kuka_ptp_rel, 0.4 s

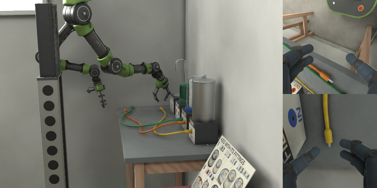R joints -38 30 57 -15 -49 -141, 584 176 941, -3 17 -98, -99 -15 1, 35, tips 0 -27 145, 12 26 147, -12 26 147. L joints 4 -51 128 -14 -68 -80, 191 190 916, 24 -44 -86, -4 88 -46, 59, tips 0 38 145, 12 -37 147, -12 -38 146. Torso joints 777. Base. Camera 250 -2349 1519, 8 98 -21, 100 -8 -2

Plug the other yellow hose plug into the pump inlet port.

R: PTP_REL {A1 -0.18, A2 3.43, A3 -13.27, A4 -3.60, A5 9.33, A6 4.81}
R: GRIP(35.7)
L: PTP_REL {A1 -0.05, A2 -0.03, A3 0.00, A4 -0.01, A5 0.02, A6 0.06}
L: GRIP(59.3)
